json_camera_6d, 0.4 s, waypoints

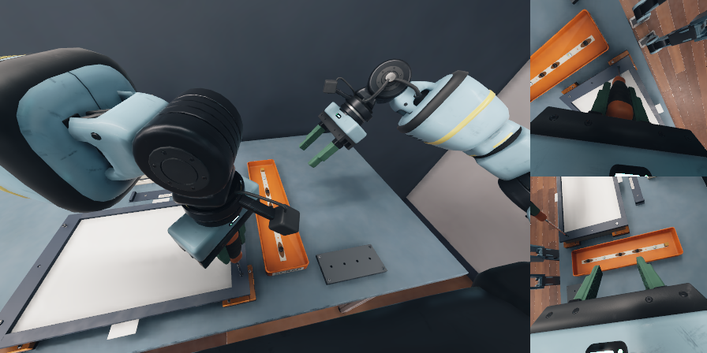R 113 -60 453, -64 62 46, -18 -70 69, 62. L -57 118 298, 0 71 71, -56 59 -58, 29. Base. Head -10 45. Camera 490, 0 -71 -70
{"right": {"position": [0.113, -0.060, 0.453], "rotation": [-0.751, -0.361, -0.553, -0.177, -0.697, 0.695], "gripper": 0.062}, "left": {"position": [-0.057, 0.118, 0.298], "rotation": [0.831, 0.392, -0.394, -0.556, 0.591, -0.585], "gripper": 0.029}, "base": [0.000, 0.000, 0.000], "head": [-0.178, 0.780]}

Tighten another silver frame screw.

{"right": {"position": [0.112, -0.060, 0.453], "rotation": [-0.750, -0.360, -0.554, -0.179, -0.696, 0.695], "gripper": 0.062}, "left": {"position": [-0.055, 0.117, 0.301], "rotation": [0.013, 0.707, -0.707, -1.000, 0.007, -0.011], "gripper": 0.000}, "base": [0.000, 0.000, 0.000], "head": [-0.178, 0.780]}
